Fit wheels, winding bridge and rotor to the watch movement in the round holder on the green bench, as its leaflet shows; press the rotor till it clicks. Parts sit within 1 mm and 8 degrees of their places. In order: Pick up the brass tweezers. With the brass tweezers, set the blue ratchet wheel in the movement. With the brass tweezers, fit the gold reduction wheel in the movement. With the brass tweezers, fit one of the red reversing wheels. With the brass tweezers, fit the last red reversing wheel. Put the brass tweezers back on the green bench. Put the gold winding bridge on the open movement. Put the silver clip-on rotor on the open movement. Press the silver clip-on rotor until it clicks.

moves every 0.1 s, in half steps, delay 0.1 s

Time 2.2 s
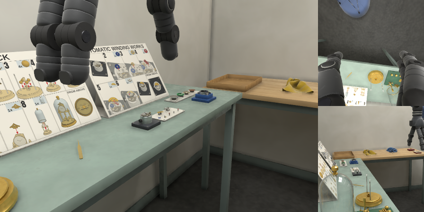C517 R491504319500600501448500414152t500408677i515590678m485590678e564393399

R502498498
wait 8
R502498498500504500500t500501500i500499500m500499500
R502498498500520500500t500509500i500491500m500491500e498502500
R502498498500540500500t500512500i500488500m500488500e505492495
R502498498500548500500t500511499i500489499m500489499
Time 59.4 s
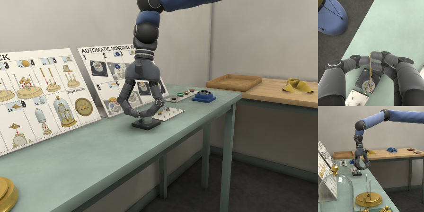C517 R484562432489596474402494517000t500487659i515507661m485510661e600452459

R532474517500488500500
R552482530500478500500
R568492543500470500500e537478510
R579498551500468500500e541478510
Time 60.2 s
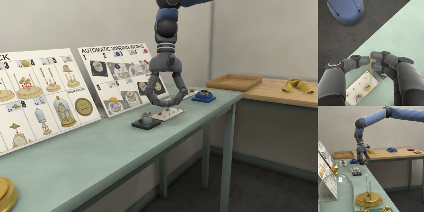C517 R508558448498596472402493484000t500487659i515507661m485510661e615443463

R580498557500466498500
R578500557500468498500e524480502
R571516551502470498500e516486500
R558530543502474498500
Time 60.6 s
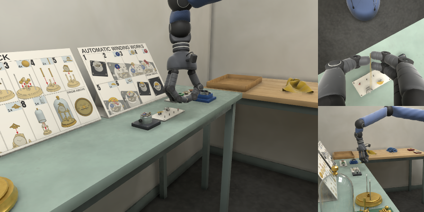C517 R525559461505596472408494460000t500487659i515507661m485510661e623439464

R540540528500482498500
R522536515500490498500
R509522505
hold
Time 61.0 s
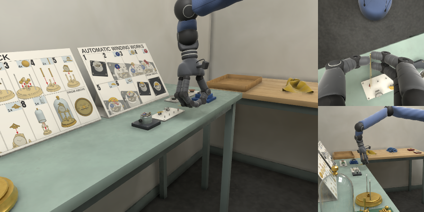C517 R534567468510596473415494448000t500487659i515507661m485510661e625440465

R499496496502500500500
hold
hold
hold
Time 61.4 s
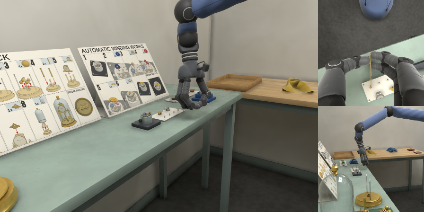C517 R534568469510596474415494447000t500487659i515507661m485510661e625441465

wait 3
R500500498
R500504500
R500504500
R500502498
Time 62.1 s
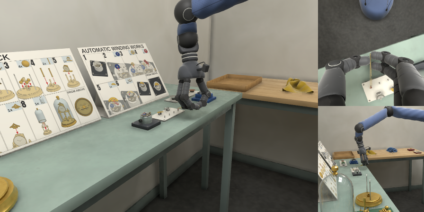C517 R534568469510596474415494447000t500487659i515507661m485510661e625441465

hold
hold
hold
hold
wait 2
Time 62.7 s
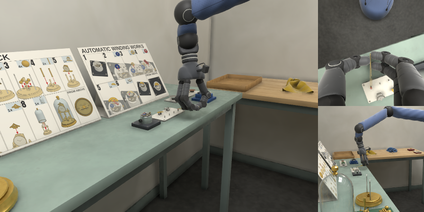C517 R534569469510596474415494447000t500487659i515507661m485510661e625442465

hold
R500498498t500504498i500496498m500496498
R500500498
R501500496
hold
R501498496
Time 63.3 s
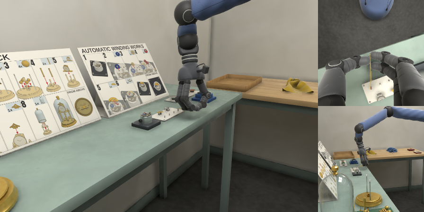C517 R535570469510596474415494447000t500487659i515507661m485509660e625442465

hold
hold
hold
Rt500506497i500495497m500495498
Rt500507496i500494496m500494497
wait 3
R499486496
R495472493500498500500
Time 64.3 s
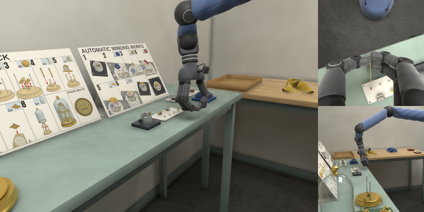C517 R534569469510596474415494447000t500488658i515506660m485509660e625442465

R484456483500496500500
R472448469500494500500
R455460451500490500500e454476485
R439478434500486500500
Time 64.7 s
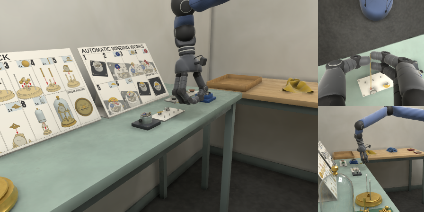C517 R530561465510596474417494444000t500488658i515506660m485509660e623438464

R430488427500484500500
R430490429500484500500
R433490433500486500500e423496474
R439490436500488500500
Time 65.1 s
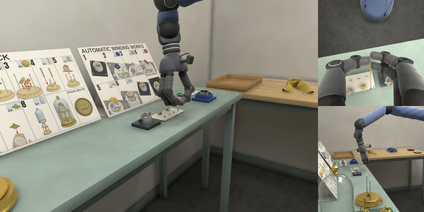C517 R514559449514596476425494434000t500488658i515506660m485509660e605435458

R453502450500490500500
R471516467500492500500
R486514484
R497502495500500502500
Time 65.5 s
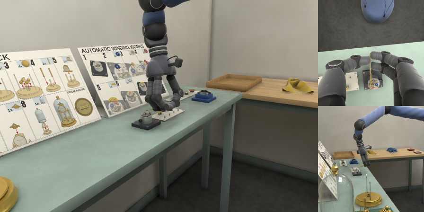C517 R507561441516596477429495430000t500488658i515506660m485509660e597436455

R500496498
hold
hold
hold
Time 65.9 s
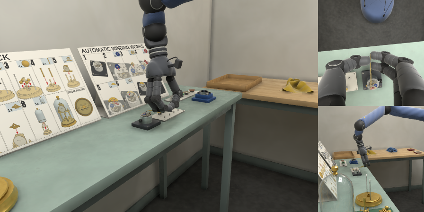C517 R507561441515596477428494430000t500488658i515506660m485509660e597436455

hold
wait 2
R499500496
R499504496
R499504496
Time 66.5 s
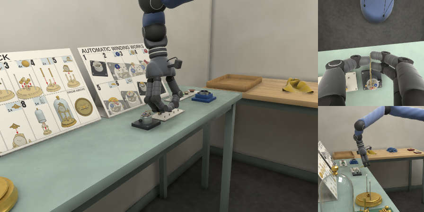C517 R507562441515596477428494430000t500488658i515506660m485509660e597437455

R500502498
R500500498
R500500498
hold
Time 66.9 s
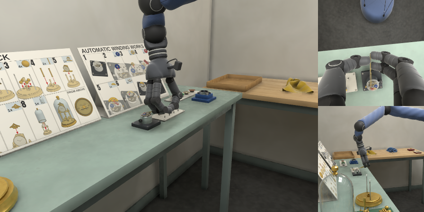C517 R507562441515596477428494430000t500488658i515506660m485509660e597437455

hold
R501498496
hold
hold
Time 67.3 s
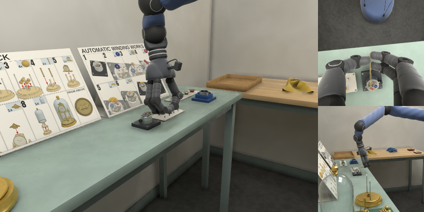C517 R507563441515596477428494430000t500488658i515506660m485509660e597437455

hold
hold
hold
hold
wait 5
